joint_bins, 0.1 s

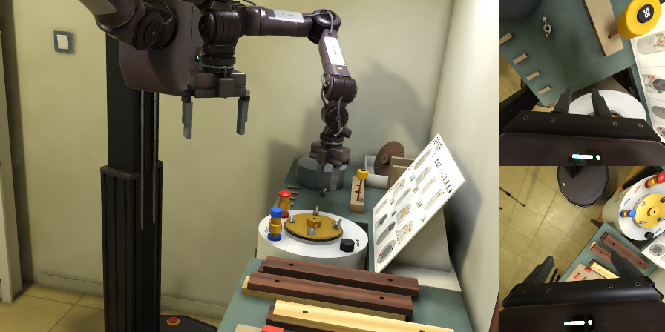R joints 161 66 -147 140 -80 24 -172, 323 -280 1157, 0 -1 -100, 58 82 -1, 110. L joints 91 43 -123 103 -58 -6 39, 433 211 912, 1 0 -100, 95 -31 1, 38. Torso joints 853. Base. Camera 833 -1193 1430, -40 86 -31, 90 44 6

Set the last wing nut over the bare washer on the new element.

128 128 128 128 128 128 128 255 127 141 127 131 129 126 131 87 128 128 128 128
